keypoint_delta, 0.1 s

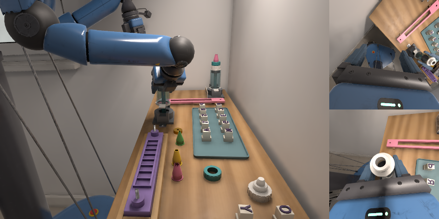R -18 204 713, -23 63 74, 97 7 24, 50. L -109 94 940, 19 98 0, 52 -10 -85, 94. Base. Camera 312, -2 37 93, 100 5 0

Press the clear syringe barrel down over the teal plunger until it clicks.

R501514499512501503486500497 L500500500 B500500500
